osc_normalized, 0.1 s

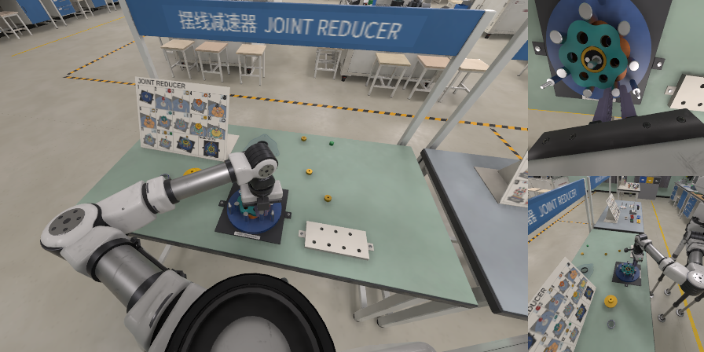R 581 -54 873, 0 0 -100, 0 -100 0, 15. Base. Head -9 49. Camera 247 -12 1424, 65 -10 -75, -15 -99 0

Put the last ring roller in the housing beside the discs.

[-0.004, 0.000, -0.020, 0.000, 0.000, 0.000, 1.00, 0.000, 0.000, 0.000, 0.000, 0.000]
